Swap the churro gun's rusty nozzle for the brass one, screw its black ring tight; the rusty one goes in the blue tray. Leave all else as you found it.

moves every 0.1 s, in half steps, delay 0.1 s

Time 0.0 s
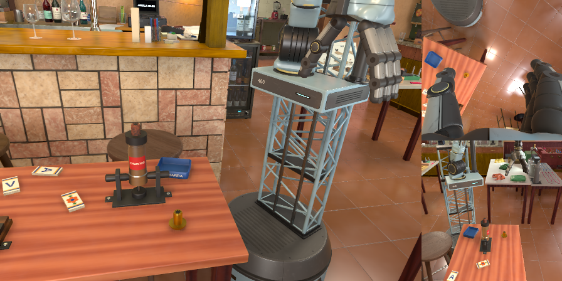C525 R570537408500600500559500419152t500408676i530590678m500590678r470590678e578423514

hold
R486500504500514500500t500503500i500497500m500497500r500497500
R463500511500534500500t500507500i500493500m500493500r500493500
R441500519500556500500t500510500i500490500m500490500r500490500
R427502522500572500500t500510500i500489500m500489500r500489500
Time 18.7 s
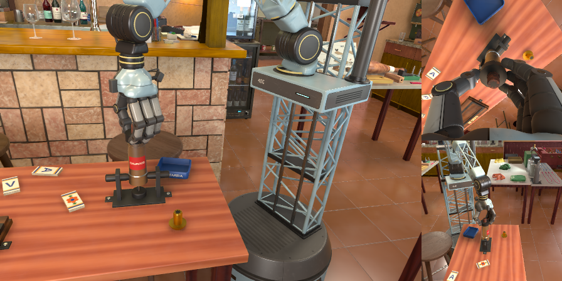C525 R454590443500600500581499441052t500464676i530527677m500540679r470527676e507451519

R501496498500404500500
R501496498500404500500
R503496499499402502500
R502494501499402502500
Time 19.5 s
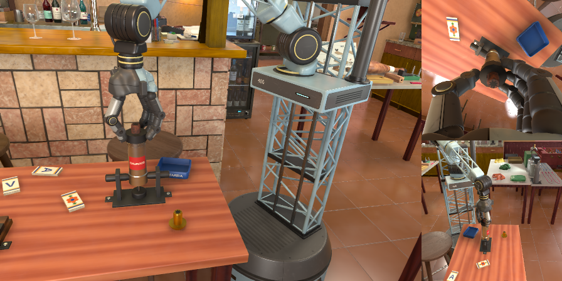C525 R454589442501600500572500570052t500464676i530527677m500540679r470527676e494460532

hold
hold
R500500500500500500500
hold
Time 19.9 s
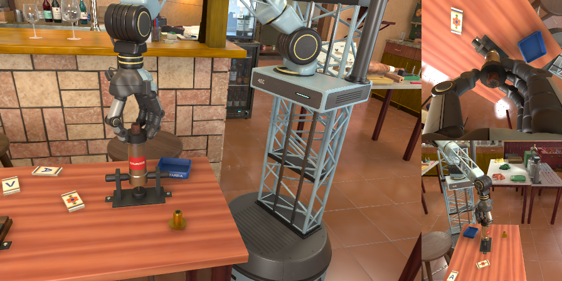C525 R454589442501600500564499577052t500464676i530527677m500540679r470527676e493460533

hold
hold
R500500500500500500500m500484496r500499500
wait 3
R501496503499502502500t500509498m500488498
R502494504t500503500i500499500m500497500r500499500
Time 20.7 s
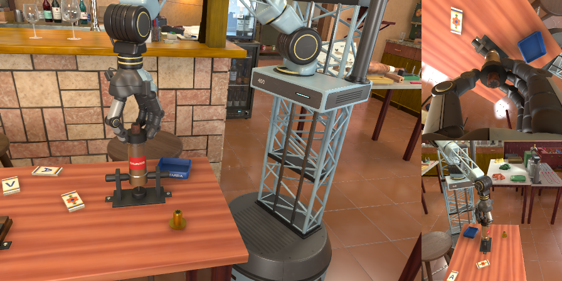C525 R454589442501600501564499577052t500464676i530527677m500540679r470527676e493461532

R502494504499502502500t500499500i500501500m500501500r500501500
R501496503
R499496502500502500500t500500499i500502500m500501500r500502500
Ri500502500m500502500r500502500
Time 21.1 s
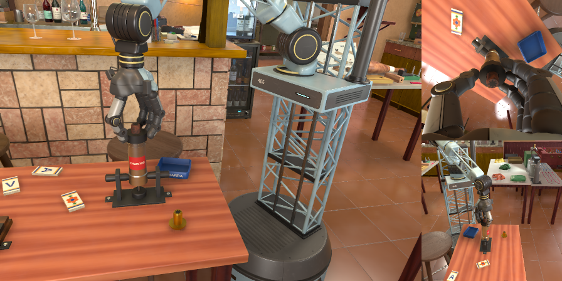C525 R454589442500600500565500576056t500461676i530527677m500541679r470528677e494460533

R500500500500502500500t500498499i500504500m500504500r500504500
R502500501500506500500t500494500i500510501m500507500r500511501
R502500501500524500500t500490500i500515501m500508500r500514501
R500500500500546500500t500492500m500505499
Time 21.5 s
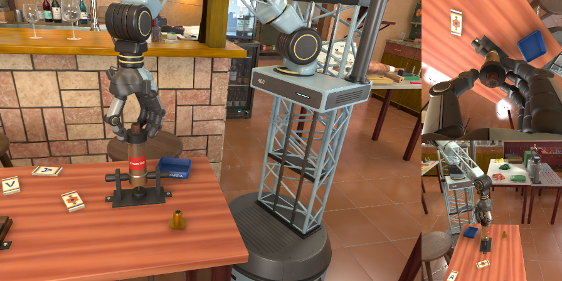C525 R454589442500600500567500574061t500460676i530531677m500544679r470532677e494460532

R500500500500570500500t500496500m500502499
R502500501500588500500m500499499r500503500
R502500501500596500500i500502500m500498500
R502500501500596500500m500497500
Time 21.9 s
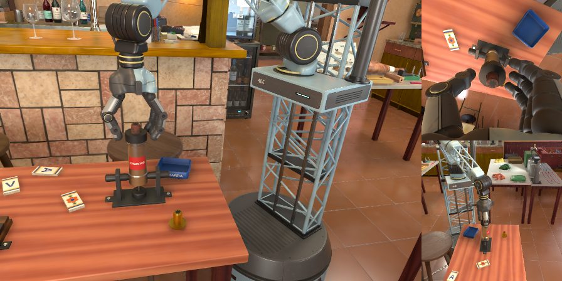C525 R454589442500600500593500536072t500453676i530543678m500548678r470543678e498456528

R499500502500596500500m500497500
R500500500500598500500
R502500501500598500500
R500500500500596500500m500499500
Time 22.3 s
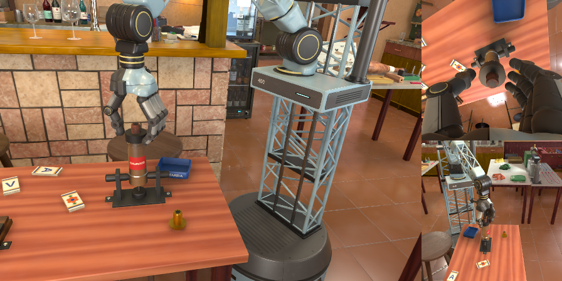C525 R454589442500600500594500467070t500453676i530544678m500546678r470544678e505452521

R500500500500596500500
R500500500500596500500
R502500501500596500500
R502500501500596500500
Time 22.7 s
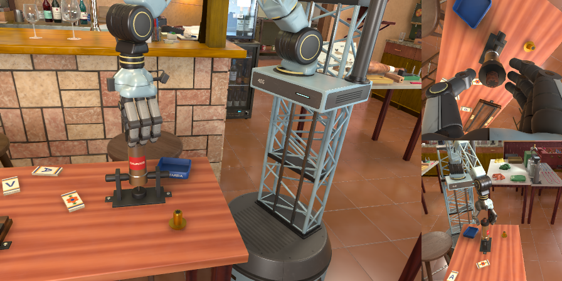C525 R454589442500600500550500414069t500453676i530545678m500545678r470544677e511450515

R500500500500598500500
R500500500500598500500
R500498500500596500500
R500498500500596500500
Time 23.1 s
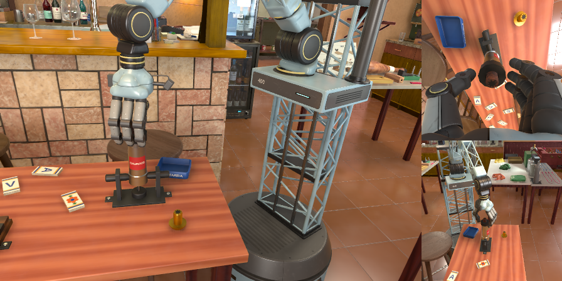C525 R454590442500600500482500402069t500453676i530545678m500545678r470544678e517448508

R500500500500596500500
R500502500500596500500
R500500500500596500500
R500500500500596500500
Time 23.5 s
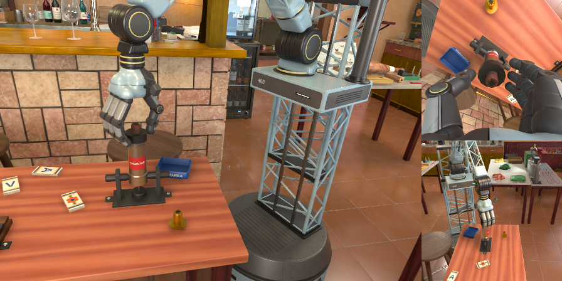C525 R454590442500600500422500437069t500453676i530545678m500545678r470544678e523448501

R500500500500596500500
R500500500500598500500
R500500500500598500500
R502500501500596500500
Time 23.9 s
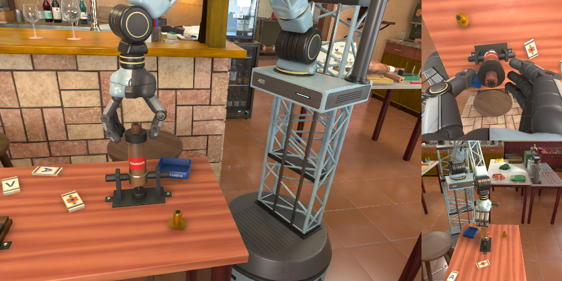C525 R454590443500600500400500503069t500453676i530545678m500545678r470544678e528448495

R502500501500596500500
R500500500500596500500
R501500498500596500500
R501500498500596500500
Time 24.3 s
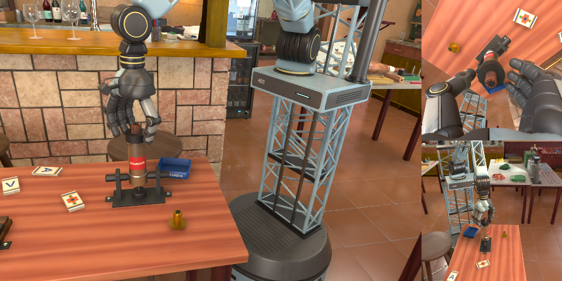C525 R455590443500600500426500567069t500453676i530545678m500545678r470544678e534449488

R500500500500596500500
R498500499500596500500
R497500501500598500500
R500500500500590500500
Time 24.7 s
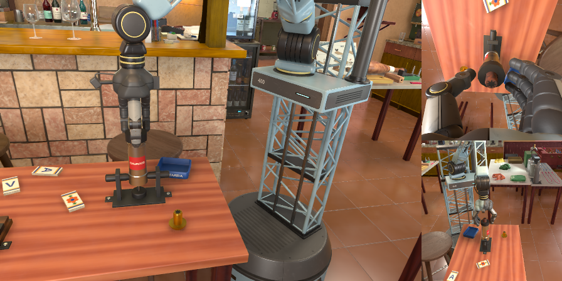C525 R454590442500600500486500599069t500453676i530545678m500545678r470544678e539452481

R500500500500558500500
hold
hold
hold
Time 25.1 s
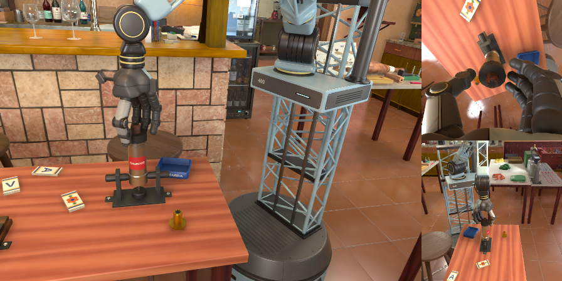C525 R454590442500600500530500595069t500453676i530545678m500545678r470544678e543454476

Rt500502500i500498500m500498500r500499500
R498500499t500505500i500495500m500495500r500495500
R498500499500498500500t500509500i500492500m500492500r500492500
R500500500500494500500t500511500i500489500m500489500r500489500
R502498501500476500500t500512500i500488500m500488500r500489500
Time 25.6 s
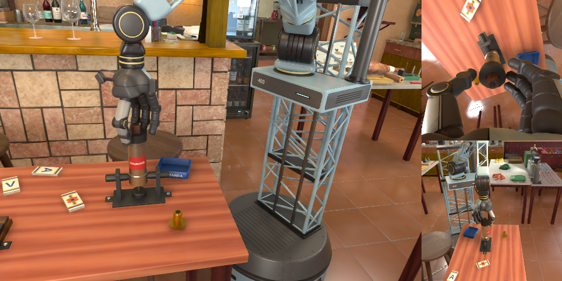C525 R454590442500600500529500596061t500457676i530541678m500541678r470540678e543454476

R500498500500454500500t500501500i500501500m500499500r500501500
R500500500500430500500t500505499i500502500m500497499r500502500
R502500501500412500500t500510497i500501499m500494498r500501499
R502498501500404500500t500513496i500496499m500492498r500496499
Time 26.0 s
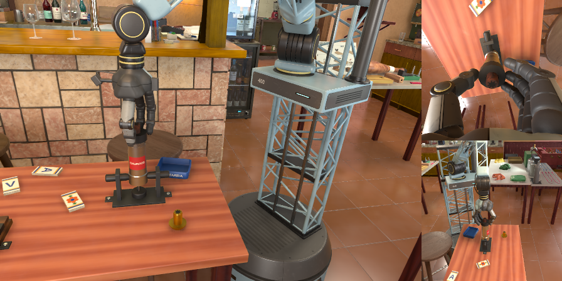C525 R454590442500600500499500600055t500461676i530535678m500539679r470535678e540453479

R502498501500402500500t500515496i500493499m500489498r500493499
R502498504500402500500
R501496505500402500500m500487498
R500498504500404500500t500514497i500497500r500497500
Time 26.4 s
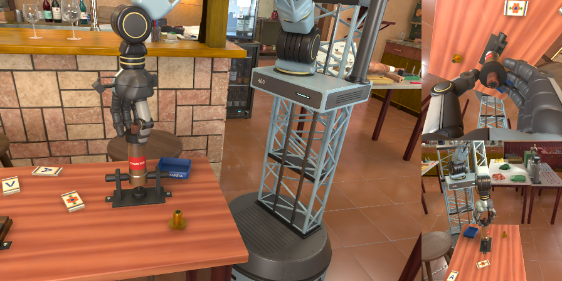C525 R455590442500600500434500575053t500463675i530530677m500540678r470530677e535450486

R500498504500404500500m500486498
R499496506500402500500t500514497
R497498505498402499500
R497498505498404499500
